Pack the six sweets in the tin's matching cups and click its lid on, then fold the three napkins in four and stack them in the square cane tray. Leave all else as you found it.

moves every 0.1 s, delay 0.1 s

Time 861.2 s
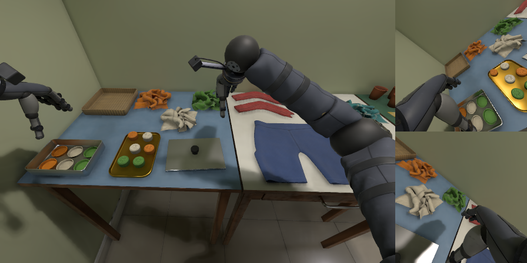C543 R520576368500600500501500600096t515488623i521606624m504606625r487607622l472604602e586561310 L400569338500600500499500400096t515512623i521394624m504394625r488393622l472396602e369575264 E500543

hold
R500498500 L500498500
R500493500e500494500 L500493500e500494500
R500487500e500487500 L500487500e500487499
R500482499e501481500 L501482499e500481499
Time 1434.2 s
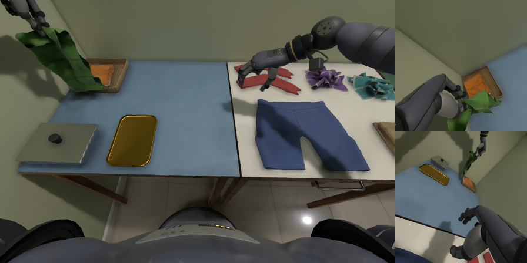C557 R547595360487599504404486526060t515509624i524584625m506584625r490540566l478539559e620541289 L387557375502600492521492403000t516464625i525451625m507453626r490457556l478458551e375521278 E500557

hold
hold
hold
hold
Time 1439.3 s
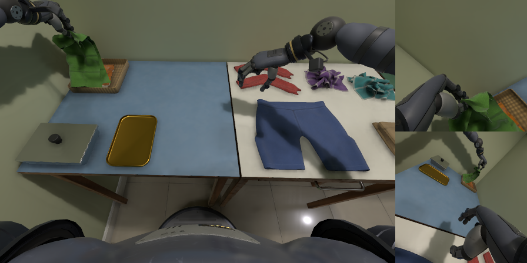C557 R547595360487599504404486526060t515509624i524584625m506584625r490540566l478539559e620541289 L382573408492592539504539408000t516464625i525451625m507453626r490457556l478458551e378533288 E500557

L502501504
L501500502501501501500
hold
hold
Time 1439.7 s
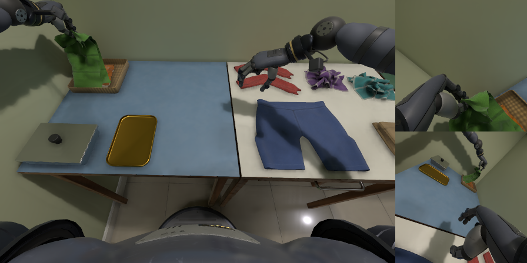C557 R547595360487599504404486526060t515509624i524584625m506584625r490540566l478539559e620541289 L382574409491591541501541409000t516464625i525451625m507453626r490457556l478458551e379533288 E500557

L500500500
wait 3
L500500501
L500501502501501500500
L500502504
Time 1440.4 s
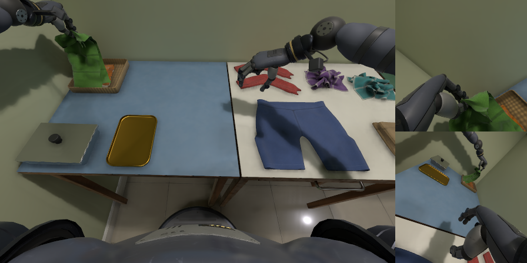C557 R547595360487599504404486526060t515509624i524584625m506584625r490540566l478539559e620541289 L382574410491591541501541409000t516464625i525451625m507453626r490457556l478458551e379534289 E500557

L500504507502500500500
L501505509503500500500
L500505510504501500500
L500505510504501499500
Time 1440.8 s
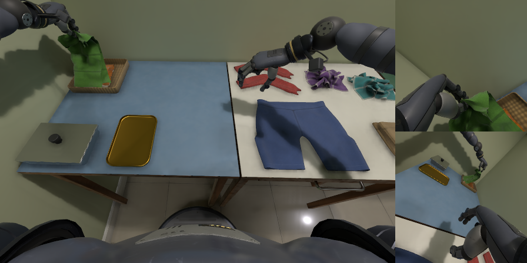C557 R547595360487599504404486526060t515509624i524584625m506584625r490540566l478539559e620541289 L382576414491589545500545411000t516464625i525451625m507453626r490457556l478458551e381536291 E500557

L500505510503501499500
L500505510503501500500
L500505510504500500500
L500504508
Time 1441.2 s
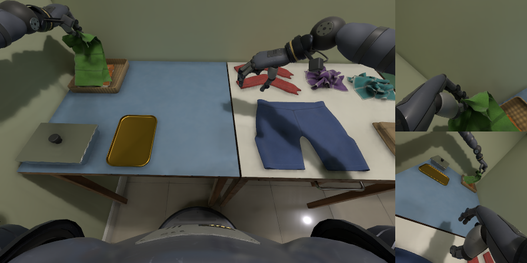C557 R547595360487599504404486526060t515509624i524584625m506584625r490540566l478539559e620541289 L383578419493587549500549413000t516464625i525451625m507453626r490457556l478458551e383539295 E500557

L500503506502500500500
L500502504502501500500
L500501503
hold
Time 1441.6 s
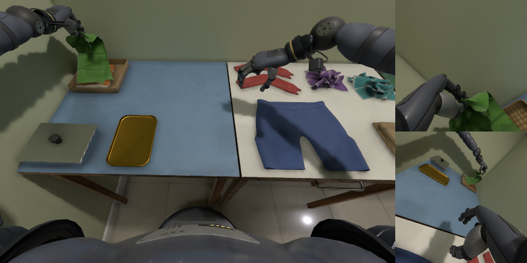C557 R547595360487599504404486526060t515509624i524584625m506584625r490540566l478539559e620541289 L382579421493586551499551414000t516464625i525451625m507453626r490457556l478458551e384540296 E500557

hold
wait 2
L500501501
L500504502501500499500
L500508503503501499500
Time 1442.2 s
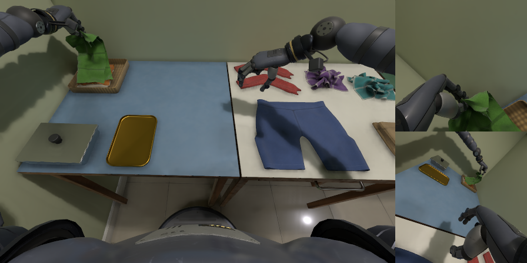C557 R547595360487599504404486526060t515509624i524584625m506584625r490540566l478539559e620541289 L383580421493585552499552414000t516464625i525451625m507453626r490457556l478458551e385541297 E500557

L499511505504501499500
L499514507504501498500
L500516507504501498500
L501517506504500499500
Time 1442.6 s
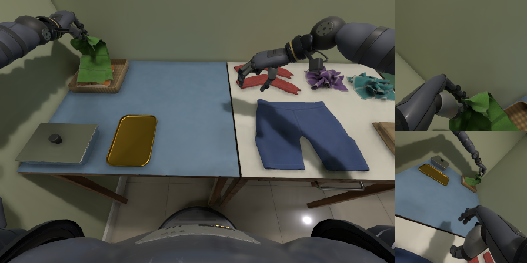C557 R547595360487599504404486526060t515509624i524584625m506584625r490540566l478539559e620541289 L382585424496583556499556417000t516464625i525451625m507453626r490457556l478458551e386548299 E500557

L501517505503500499500
L500517503502500499500
L499517500501500499500
L499512494497499499500e498496500
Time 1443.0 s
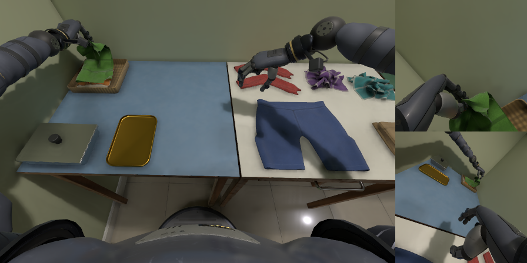C557 R547595360487599504404486526060t515509624i524584625m506584625r490540566l478539559e620541289 L383593426497581559500559419000t516464625i525451625m507453626r490457556l478458551e388556300 E500557

L500508488492499498500e495481497
L500504484490499498500e493480496
Re500500500 L500506483489500499500e493486494
L499507485489500500500
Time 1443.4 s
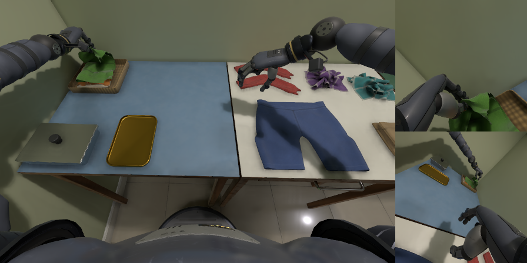C557 R547595360487599504404486526060t515509624i524584625m506584625r490540566l478539559e619541290 L383597420499587550503550413000t516464625i525451625m507453626r490457556l478458551e385549298 E500557

L500509486489500500500
L500508486488500499500
L500509486488500499500
L500510488489500500500
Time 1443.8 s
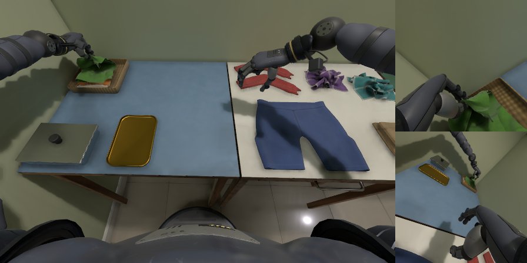C557 R547595360487599504404486526060t515509624i524584625m506584625r490540566l478539559e620541289 L382601413499594534503534406000t516464625i525451625m507453626r490457556l478458551e384547296 E500557

L500511489490500500500
L500511492491500500500
L501509494493500500500
L501506496495500500500
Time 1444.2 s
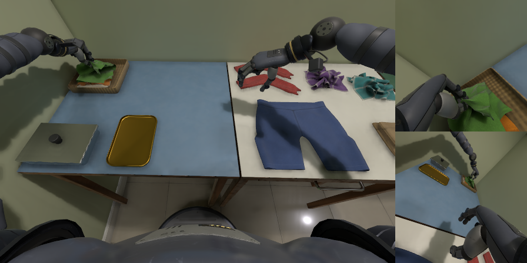C557 R547595360487599504404486526060t515509624i524584625m506584625r490540566l478539559e620541289 L383606408500598520503520402000t516464625i525451625m507453626r490457556l478458551e385547297 E500557

L499503497497500500500
hold
hold
L500500500
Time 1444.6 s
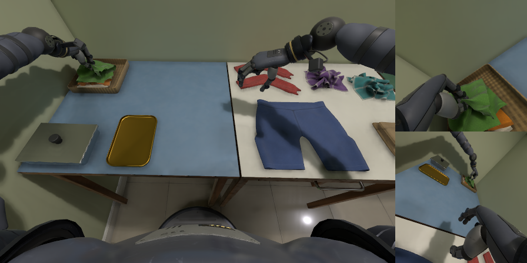C557 R547595360487599504404486526060t515509624i524584625m506584625r490540566l478539559e620541289 L382608407500599516503516401000t516464625i525452625m507453626r490457556l478458551e385547298 E500557

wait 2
L500501500499500500500
L500502499498500500500
L500505499497500500500
L500507499496500500500
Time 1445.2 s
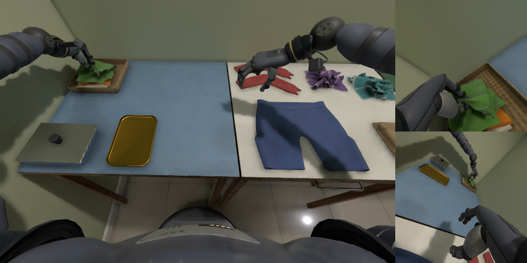C557 R547595360487599504404486526060t515509624i524584625m506584625r490540566l478539559e620541289 L382609407500599513503513401000t516464625i525452625m507453626r490457556l478458551e386548299 E500557

L500509499495500500500
L499510498494500500500
L500510499494500500500
L500510499495500500500
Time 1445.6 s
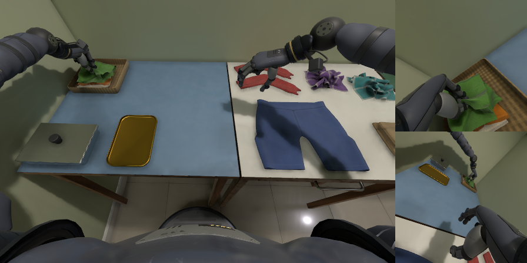C557 R547595360487599504404486526060t515509624i524584625m506584625r490540566l478539559e620541289 L382613406500600505503505400000t516464625i525452625m507453626r490457556l478458551e390550302 E500557

L500510499497500500500
L499511499498500500500
L500509500
L501507500499500500500
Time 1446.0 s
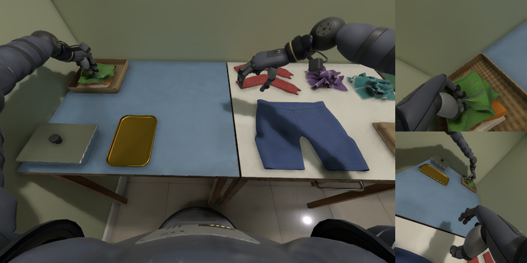C557 R547595360487599504404486526060t515509624i524584625m506584625r490540566l478539559e620541289 L382618406500600501503501400000t516464625i525452625m507453626r490457556l478458551e393553304 E500557

L500505500
L500503500499500500500
hold
L500501500
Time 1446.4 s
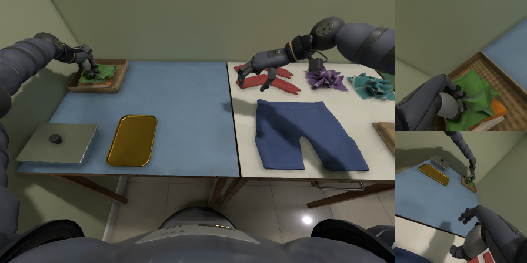C557 R547595360487599504404486526060t515509624i524584625m506584625r490540566l478539559e620541290 L382619406500600500503500400000t516464625i525452625m507453626r490457556l478458551e394554305 E500557

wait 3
L500501500
L500502500
L500503500
L500503500
L500504500
hold
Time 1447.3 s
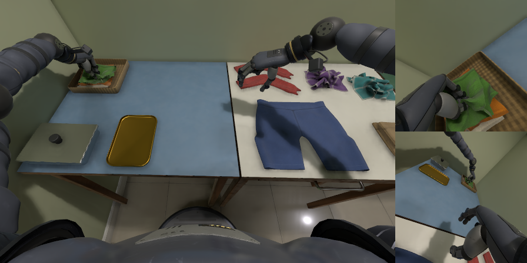C557 R547595360487599504404486526060t515509624i524584625m506584625r490540566l478539559e619541290 L382619406500600500503500400000t516464625i525452625m507453626r490457556l478458551e394555305 E500557

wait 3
Lt501478492i497507497m498508495r500500501
Lt500492496i499496500m499495498l501502502
Lt499508499i500484501m499481499r500501505l500501505
Lt498515500i500481501m500481500r500502505l501502505
Lt499519501i500482500m499479501l500501504
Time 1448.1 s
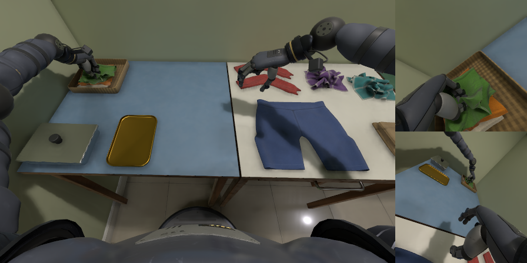C557 R547595360487599504404486526060t515509624i524584625m506584625r490540566l478539559e619541290 L382620406500600500503500400012t516467623i524440625m507439624r490458560l478460555e394555305 E500557

Lt499517501i498482499m499483500r500501502l500500502
Lt500513501i498486499m498487500r500500502l500500502
Li498490499m499491500r500500502
Lt500501501i500495500r500501504l501500503
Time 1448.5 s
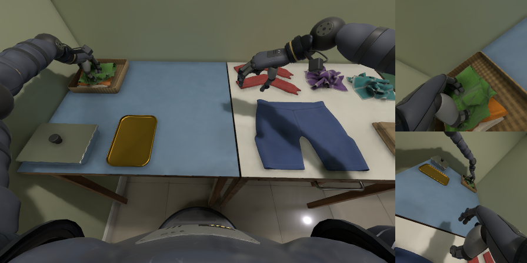C557 R547595360487599504405486526060t515509624i524584625m506584625r490540566l478539559e619541290 L382620406500600500503500400044t515481624i522422624m505423624r490459563l478461558e394555305 E500557

Lt501490499i501504500m501503500r500501502l501500501
Lt501481497i501510500m501509499r500500499l501500498
Lt502474494i500514499m500513498r500500497
Lm500510498r500500497
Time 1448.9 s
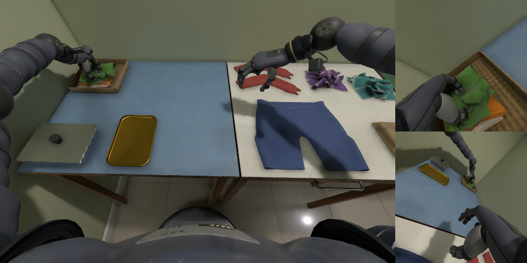C557 R547595360487599504404486526060t515509624i524584625m506584625r490540566l478539559e620541290 L382620406500600500503500400021t516465622i523430624m506430624r490459563l479461557e394555305 E500557

Lt501490497r500500497l501499498
Lt500501501i500502500m500501500r500500497l501499498
Lt499507503i500500501m500499502l500499498
Lt499508503i501499501r500499497l500500498
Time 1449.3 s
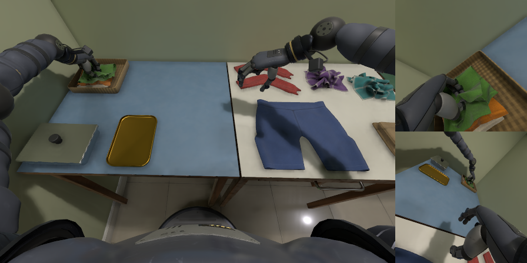C557 R547595360487599504404486526060t515509624i524584625m506584625r490540566l478539559e620541290 L382620406500600500503500400008t516458620i523435624m506434623r490460560l479460555e394555305 E500557

Lt499506503l500500498
Lt499505502m500499501l500499498
Lt499504502r500499500l500499500
Lr500500502l500500501
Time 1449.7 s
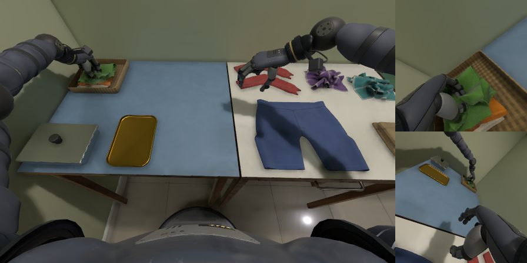C557 R547595360487599504404486526060t515509624i524584625m506584625r490540566l478539559e619541290 L382620406500600500503500400014t515463623i524434624m506434624r490458558l478459553e394555305 E500557

Lt500504502i500499501r500500503l501501502
Lt500504501r500501503l501501503
Ll500500502
L500502498t500509501i500495500m500495501r500500502l500500502
L500501497t499519502i500487501m500487501r500500502l500500502
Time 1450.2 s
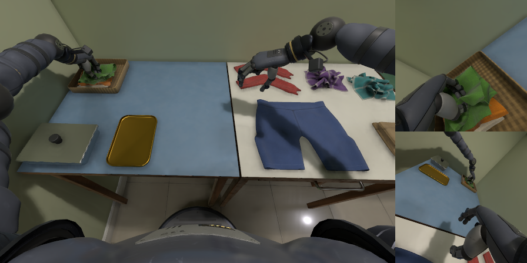C557 R547595360487599504404486526060t515509624i524584625m506584625r490540566l478539559e619541290 L382620406500600500503500400015t515464623i523434625m506434624r490459562l479460556e394555305 E500557

L500501497t500525501i500483500m500483501r500500503
L500501496t500523500i500485500m500485500l500500502
L499502496t500520499i500489499m500489499r500500502
L499502497t500515499i500493500m501492500r500500502
